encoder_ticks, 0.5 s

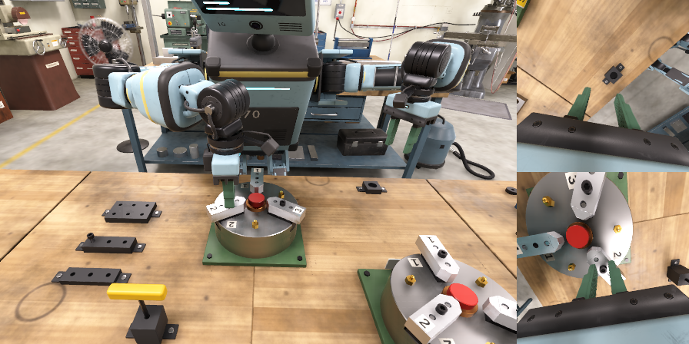R joints 129 21 -92 81 99 -93 150, 566 -93 125, 0 0 -100, 100 -1 0, 21. L joints 133 71 -84 120 -76 104 -13, 410 345 171, 0 0 -100, -90 -44 0, 44. Torso joints 379. Base. Camera 1016 -58 480, -84 5 -54, 5 100 2
3516,2288,997,2968,3174,995,3758,21,3566,2855,1091,3414,1182,3234,1903,44,379,0,0,2048

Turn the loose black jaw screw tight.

3517,2286,996,2967,3175,994,3823,19,3566,2856,1091,3414,1182,3234,1903,44,378,0,0,2048
